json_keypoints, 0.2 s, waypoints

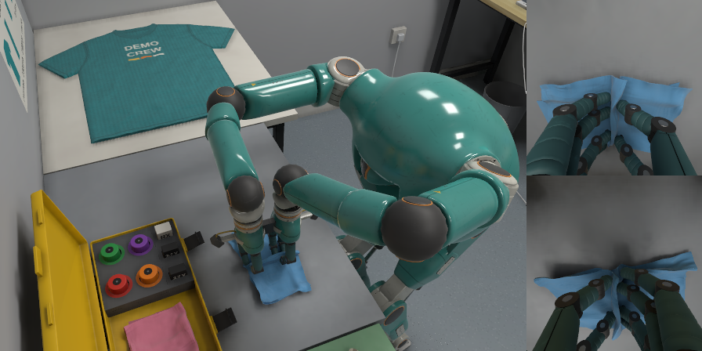R 507 25 799, -4 2 -100, -16 -99 -1, 6, tips 0 -11 147, 12 17 147, -12 8 148. L 437 35 798, 6 -1 -100, 14 99 0, 5, tips 0 12 146, 12 -12 146, -12 -9 147. Base. Camera 789 584 1689, -35 -63 -70, -88 48 0
{"right": {"points": [512.6, 23.4, 918.7, 509.5, 38.4, 799.0, 505.4, 12.4, 798.7], "thumb": [0.0, -11.1, 146.7], "index": [11.5, 16.6, 146.6], "middle": [-11.5, 8.0, 147.7]}, "left": {"points": [429.7, 35.6, 918.0, 438.8, 47.0, 798.2, 435.3, 22.2, 798.2], "thumb": [0.0, 11.6, 145.5], "index": [11.5, -12.5, 146.4], "middle": [-11.5, -8.7, 146.8]}, "base": [0.0, 0.0, 0.000]}

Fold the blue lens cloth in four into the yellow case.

{"right": {"points": [513.4, 23.2, 915.2, 509.3, 35.2, 795.4, 506.2, 15.4, 795.2], "thumb": [0.0, -9.3, 145.5], "index": [11.5, 10.6, 146.5], "middle": [-11.5, 4.8, 146.8]}, "left": {"points": [430.2, 36.2, 914.6, 438.7, 45.1, 794.9, 435.9, 25.3, 794.8], "thumb": [0.0, 8.3, 145.7], "index": [11.5, -6.4, 146.6], "middle": [-11.5, -2.0, 147.1]}, "base": [0.1, 0.1, 0.000]}
